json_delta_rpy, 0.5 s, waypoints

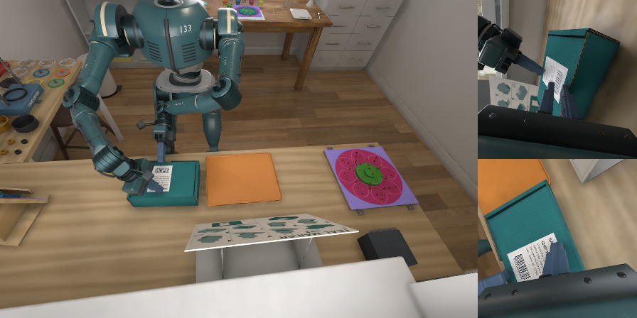R 579 -39 91, -3 43 -90, 98 -18 -12, 0. L 452 -49 92, 91 -2 -41, -41 0 -91, 13. Base. Camera 953 177 774, -59 9 -80, 6 100 6

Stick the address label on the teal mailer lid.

{"right": {"position": {"x": -0.8, "y": -0.2, "z": -4.4}, "rotation": {"roll": -0.3, "pitch": 0.3, "yaw": 0.0}}, "left": {"position": {"x": -35.5, "y": 13.1, "z": -25.8}, "rotation": {"roll": -2.6, "pitch": 1.2, "yaw": -6.6}}, "base": {"forward": 0.1, "left": 0.1, "turn_left": 0.0}}
